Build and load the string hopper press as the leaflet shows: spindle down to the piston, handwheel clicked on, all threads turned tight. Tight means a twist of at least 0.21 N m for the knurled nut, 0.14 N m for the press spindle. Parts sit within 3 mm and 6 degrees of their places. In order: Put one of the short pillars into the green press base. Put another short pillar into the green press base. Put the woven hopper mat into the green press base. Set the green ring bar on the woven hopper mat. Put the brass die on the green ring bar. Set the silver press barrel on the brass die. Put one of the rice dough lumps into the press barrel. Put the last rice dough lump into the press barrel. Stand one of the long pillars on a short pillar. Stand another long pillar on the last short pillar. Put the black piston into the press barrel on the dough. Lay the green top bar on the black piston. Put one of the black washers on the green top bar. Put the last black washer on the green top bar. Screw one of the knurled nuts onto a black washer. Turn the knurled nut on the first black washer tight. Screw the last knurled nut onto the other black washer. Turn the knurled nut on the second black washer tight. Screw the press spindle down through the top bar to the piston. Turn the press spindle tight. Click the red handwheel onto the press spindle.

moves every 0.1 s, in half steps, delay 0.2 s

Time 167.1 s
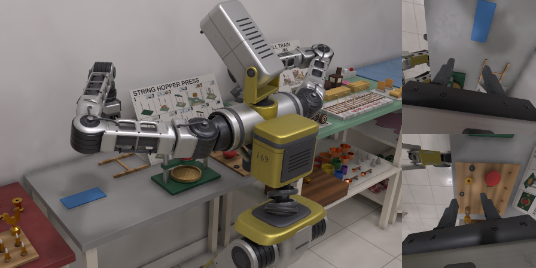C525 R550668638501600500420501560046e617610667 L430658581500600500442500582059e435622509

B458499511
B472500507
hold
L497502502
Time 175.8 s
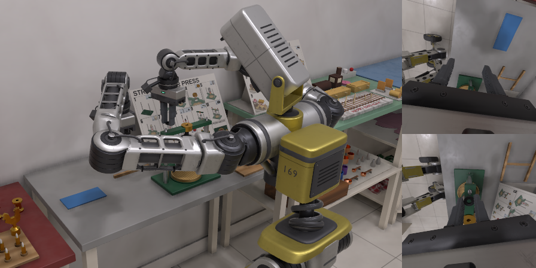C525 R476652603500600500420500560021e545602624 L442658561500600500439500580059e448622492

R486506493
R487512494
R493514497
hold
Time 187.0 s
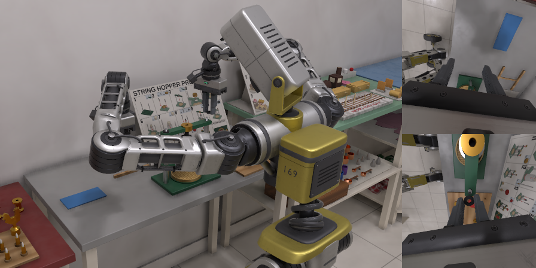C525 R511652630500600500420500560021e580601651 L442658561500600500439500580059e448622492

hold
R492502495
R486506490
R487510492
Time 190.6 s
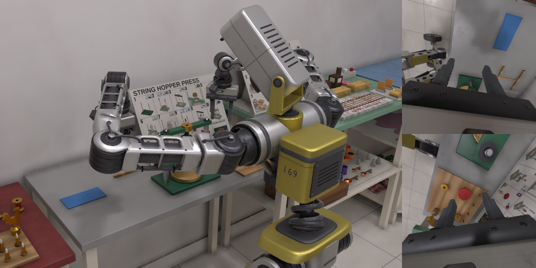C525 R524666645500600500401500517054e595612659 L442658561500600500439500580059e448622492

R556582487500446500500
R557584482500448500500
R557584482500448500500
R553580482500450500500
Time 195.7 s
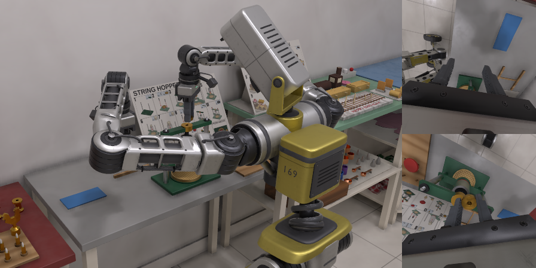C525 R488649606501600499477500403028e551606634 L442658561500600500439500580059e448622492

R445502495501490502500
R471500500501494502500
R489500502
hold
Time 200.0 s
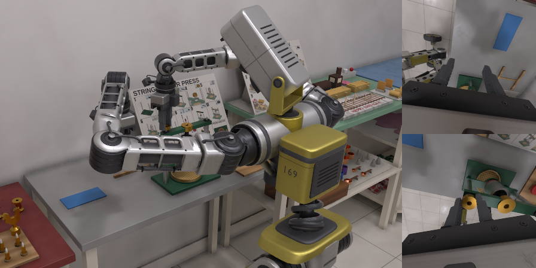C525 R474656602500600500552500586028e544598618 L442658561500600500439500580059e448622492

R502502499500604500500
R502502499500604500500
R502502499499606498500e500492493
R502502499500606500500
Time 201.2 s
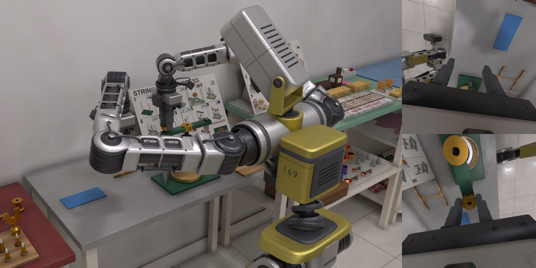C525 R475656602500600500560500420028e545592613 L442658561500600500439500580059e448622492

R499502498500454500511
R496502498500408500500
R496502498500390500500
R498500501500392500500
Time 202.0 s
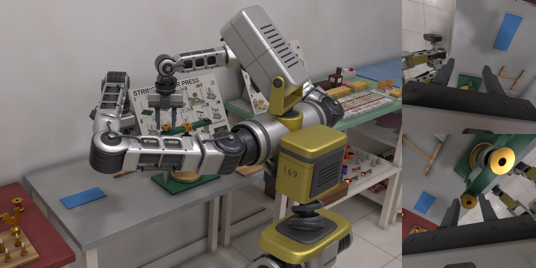C525 R474656602500600500599500511039e544597617 L442658561500600500439500580059e448622492

R500500500500392500500
R500500500500392500500
R500500500500392500500
R500500500500392500500
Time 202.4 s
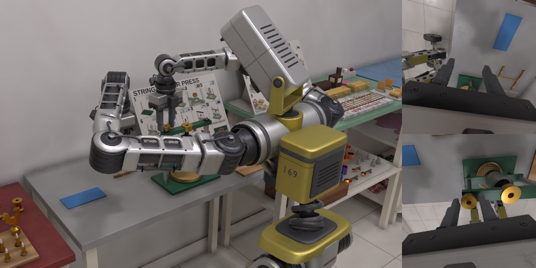C525 R474656602500600500560500580039e544600620 L442658561500600500439500580059e448622492

R500500500500392500500e499508506
R500500500500394500500
R500500500500394500500
R500500500499392498500
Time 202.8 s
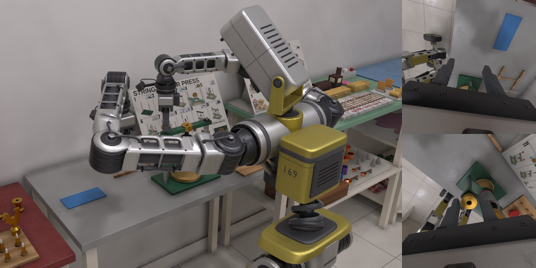C525 R474656602500600501474499597039e543604623 L442658561500600500439500580059e448622492

R500500500500392500500
R500500500500392500500
R500500500500392500500
R500500500500392500500
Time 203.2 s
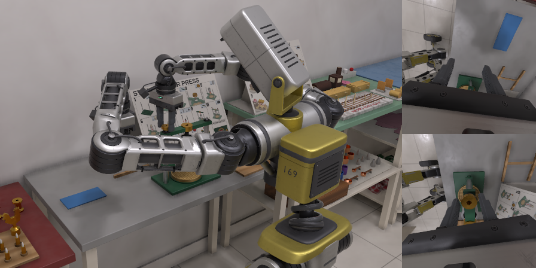C525 R474656602500600500412500548039e543607624 L442658561500600500439500580059e448622492

R500502500500392500500
R500500500499392498500
R500500500499392498500
R499500498500392500500
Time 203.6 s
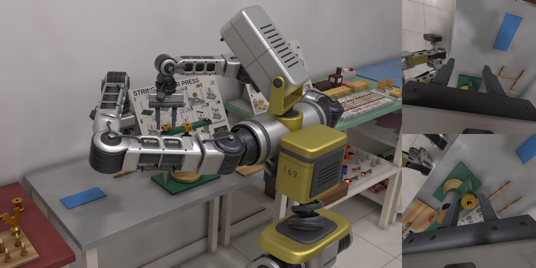C525 R474656602500600500405500470039e542610625 L442658561500600500439500580059e448622492

R500500500500392500500
R500500500500392500500e497502499
R500502500500392500500
R500500500500400500500
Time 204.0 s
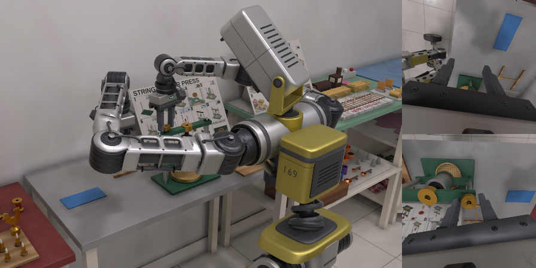C525 R474656602500600500447500415039e542611625 L442658561500600500439500580059e448622492

R500500500500436500500
hold
hold
hold
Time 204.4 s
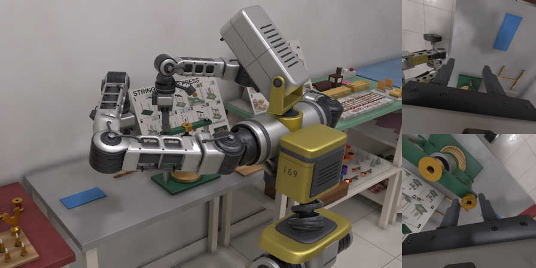C525 R474656602500600500503500400039e541612626 L442658561500600500439500580059e448622492

R500500500500546500461
R500500500500590500500
R500500500500606500500
R500500500500608500500
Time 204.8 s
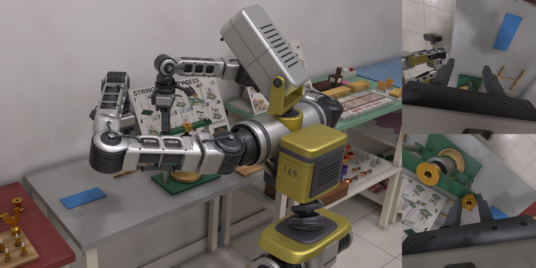C525 R474656602500600500471500404029e541612625 L442658561500600500439500580059e448622492

R500500500500608500500
R500500500500608500500
R500500500500608500500
R500500500500608500500
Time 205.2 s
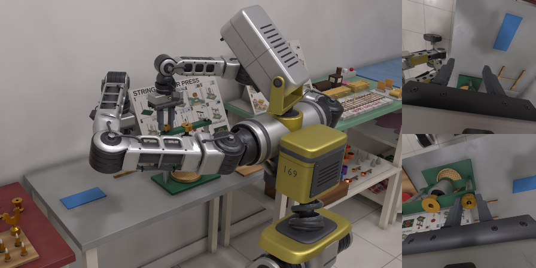C525 R474656602500600500416500446029e542610625 L442658561500600500439500580059e448622492

R500500500500608500500e504482495
R500500500500608500500
R500500500500608500500
R500500500500608500500
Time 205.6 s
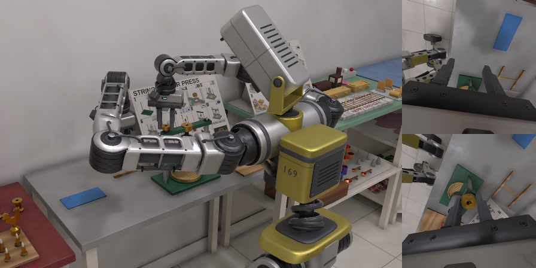C525 R474656602500600500406500533029e543607624 L442658561500600500439500580059e448622492

R500500500500608500500
R500500500500608500500
R500500500500608500500
R500500500500608500500
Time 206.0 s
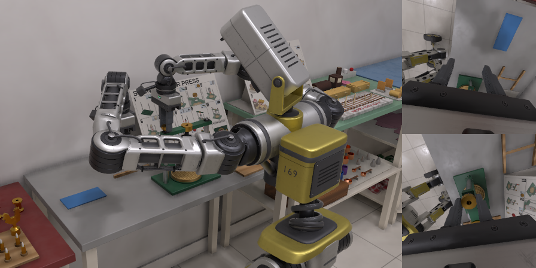C525 R474656602500600500450500587029e543605624 L442658561500600500439500580059e448622492

R500500500500608500500
R500500500500608500500
R500500500500608500500e500480486
R500500500500608500500
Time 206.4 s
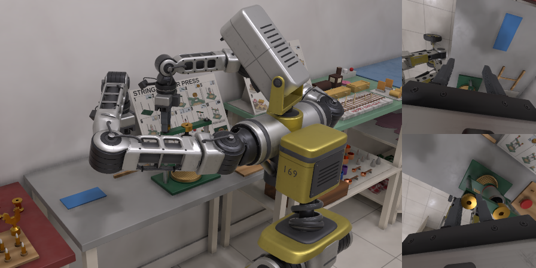C525 R474656602500600500538500593029e544602622 L442658561500600500439500580059e448622492

R500500500500608500500
R500500500499608498500
R500500500500608500500
R500500500500608500500
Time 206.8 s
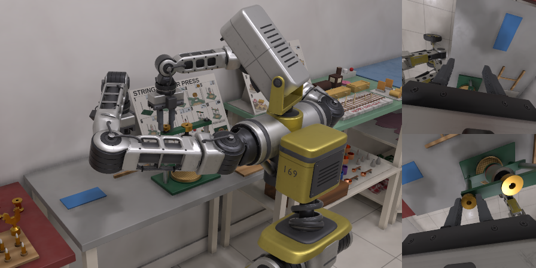C525 R474656602500600500589500546029e544599620 L442658561500600500439500580059e448622492

R500500500500608500500
R500500500500608500500
R500500500500608500500
R500500500500602500500
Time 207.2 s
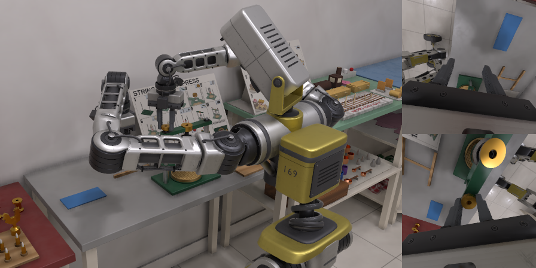C525 R474657602500600500595500467029e544596617 L442658561500600500439500580059e448622492

R500500500500564500500
hold
R500500500500504500500
hold
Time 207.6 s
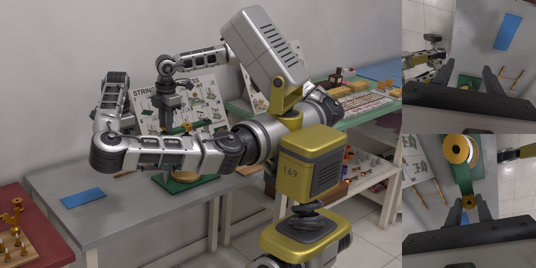C525 R474657602500600500561500420029e545593614 L442658561500600500439500580059e448622492

hold
R500500500500454500510
R500500500500410500500
R500500500500392500500e498512511
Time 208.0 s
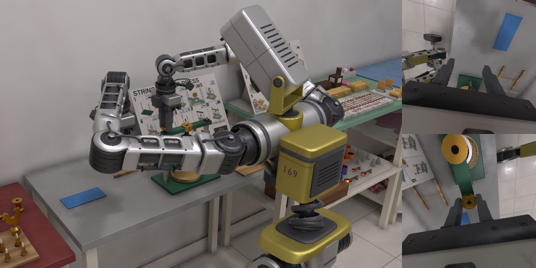C525 R474657602500600500570500429039e545594615 L442658561500600500439500580059e448622492

R500500500500392500500
R500500500500392500500
R500500500500392500500
R500500500500392500500
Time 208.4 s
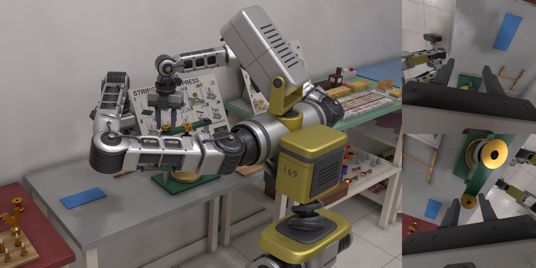C525 R474656602500600500600500501039e544597618 L442658561500600500439500580059e448622492

R500500500500392500500
R500500500500392500500
R500500500500392500500
R500500500500392500500
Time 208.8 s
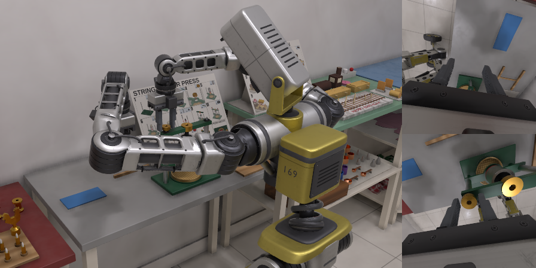C525 R474656602500600500575500566039e544600620 L442658561500600500439500580059e448622492

R500500500500392500500
R500500500500392500500
R500500500500392500500
R500500500498392501500e499506506
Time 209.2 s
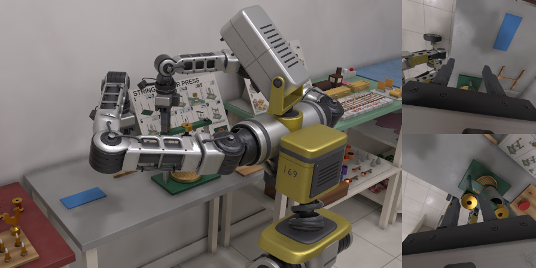C525 R474656602500600500504500600039e543603622 L442658561500600500439500580059e448622492

R500500500500390500500
R500500500500390500500
R500502500500392500500
R500500500500392500500
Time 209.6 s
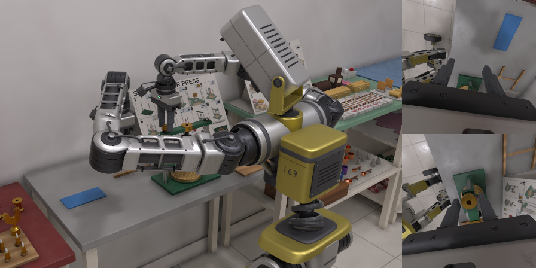C525 R474656602500600500430500571039e543605623 L442658561500600500439500580059e448622492

R500500500500392500500
R500500500500392500500
R500500500500392500500
R500502500500392500500
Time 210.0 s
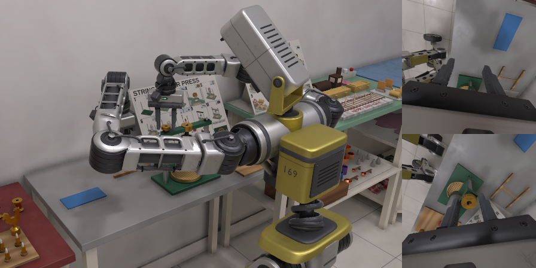C525 R474656602500600500400500498039e542608625 L442658561500600500439500580059e448622492

R500500500500392500500
R500500500500392500500
R500500500500392500500
R500500500502392499500
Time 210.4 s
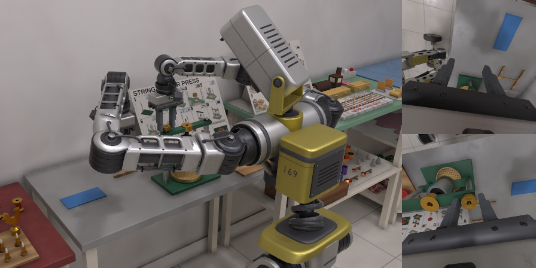C525 R474656602500600500432500426039e542611626 L442658561500600500439500580059e448622492

R500500500502398499500
R499500498500436500500
R500500500
R500500500500496500500
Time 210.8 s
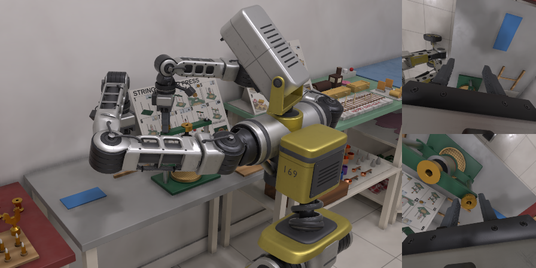C525 R474656602500600500503500400039e541613626 L442658561500600500439500580059e448622492

hold
hold
R500500500500546500461
R500500500500592500500
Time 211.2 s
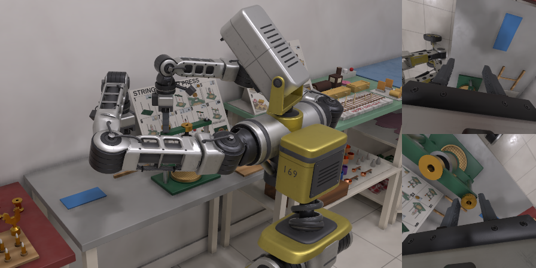C525 R474656602500600500505500400039e541613626 L442658561500600500439500580059e448622492

R500500500500608500500e503486498
R500500500500608500500
R500500500500608500500
R500500500500608500500
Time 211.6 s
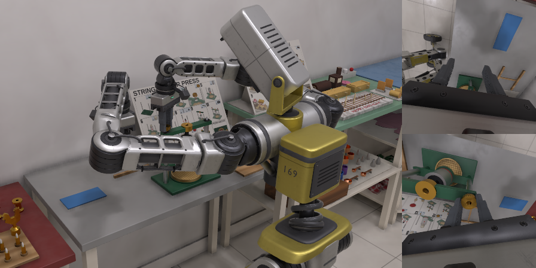C525 R474657602500600500437500422028e542611625 L442658561500600500439500580059e448622492

R500500500500608500500
R500500500500608500500
R500500500500608500500
R500500500500608500500
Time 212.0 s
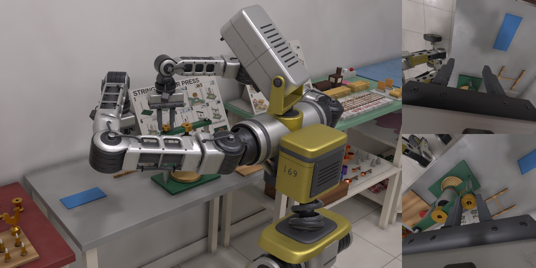C525 R474657602500600500402500482028e542610625 L442658561500600500439500580059e448622492

R500500500500610500500e503482493
R500500500500610500500
R500500500500608500500
R500500500500608500500
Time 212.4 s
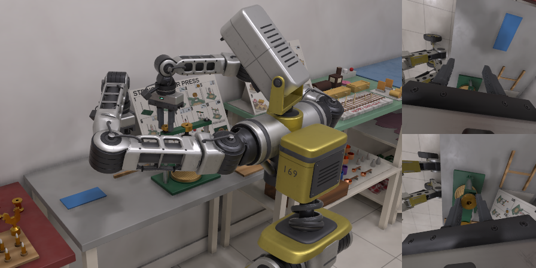C525 R474657602500600500420500559028e542607624 L442658561500600500439500580059e448622492

R500500500500608500500
R500500500502608499500
R500500500502608499500
R500500500500608500500
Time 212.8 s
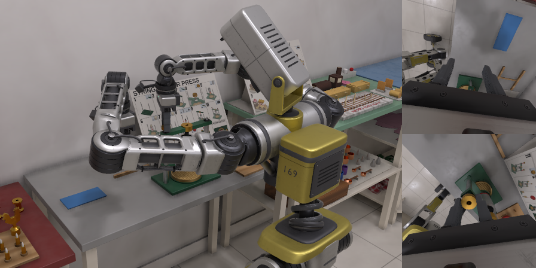C525 R474657602500600500487500599028e543604623 L442658561500600500439500580059e448622492

R500500500500608500500
R500500500500608500500
R500500500500610500500e503480486
R500500500500610500500
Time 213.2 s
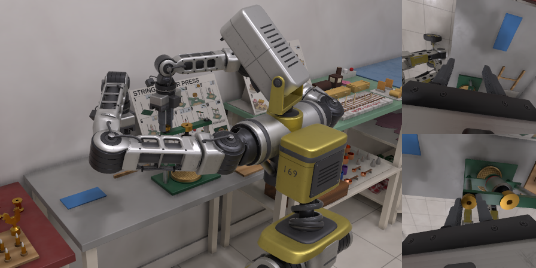C525 R474657602500600500563500578028e543602622 L442658561500600500439500580059e448622492

R500500500502608499500
R500500500502608499500
R500500500500608500500
R500500500500608500500
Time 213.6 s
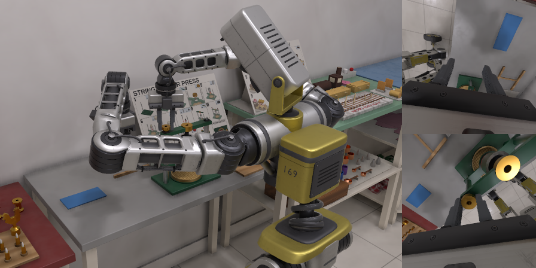C525 R474657602500600500600500507028e544598619 L442658561500600500439500580059e448622492

R500500500500608500500
R500500500500602500500
R500500500500564500500
hold
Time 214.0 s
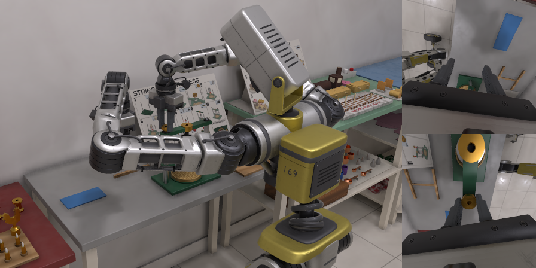C525 R474657602500600500574500433028e545595616 L442658561500600500439500580059e448622492

hold
hold
R500500500500456500511
R500500500500410500500
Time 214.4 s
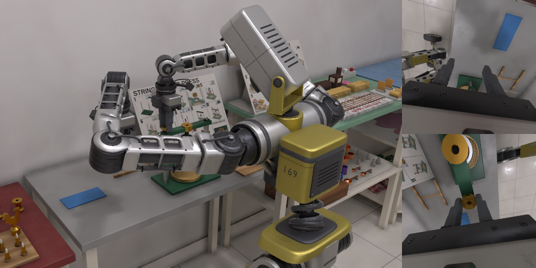C525 R474657602500600500561500421028e545594615 L442658561500600500439500580059e448622492

R500500500500392500500
R500500500500392500500
R500500500502392499500
R500500500500392500500e498510508
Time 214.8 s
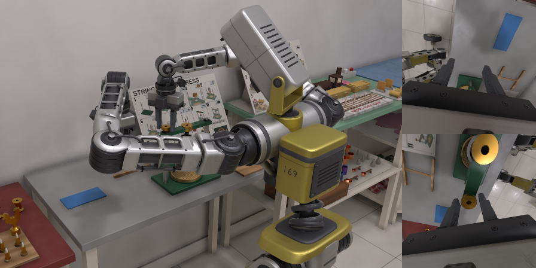C525 R474657602500600500596500472039e544596617 L442658561500600500439500580059e448622492

R500500500500392500500
R500500500500392500500
R500500500500392500500
R500500500500392500500
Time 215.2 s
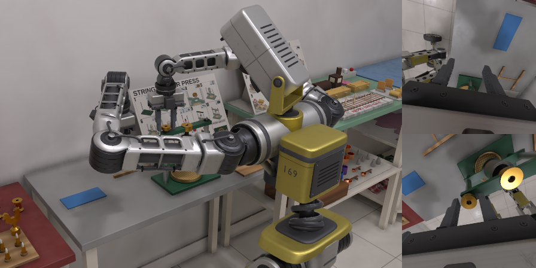C525 R474657602500600500587500550039e544599620 L442658561500600500439500580059e448622492

R500500500500392500500
R500500500500392500500
R498500501498392501500
R500500500500392500500
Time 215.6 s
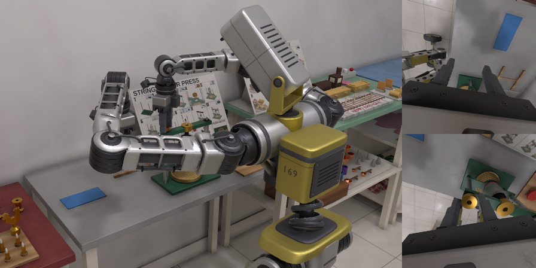C525 R474657602501600500524500597039e543603622 L442658561500600500439500580059e448622492

R500500500500392500500
R500500500500392500500
R501500502500392500500
R500500500500392500500
